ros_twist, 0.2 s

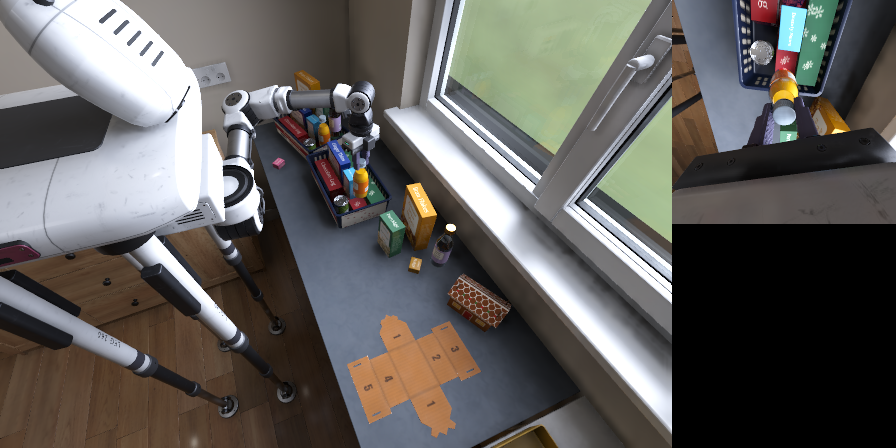R 617 197 262, 0 -1 -100, 90 44 0, 28. Base. Camera 382 -534 921, 11 61 -78, 97 -25 -6

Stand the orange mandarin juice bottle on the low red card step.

twist: {linear: {x: 0.014, y: 0.033, z: -0.042}, angular: {x: -0.01, y: 0.01, z: 0.04}}
gripper: {position: 0.020}
cmd_vel: {linear: {x: 0.000, y: 0.000}, angular: {z: 0.00}}
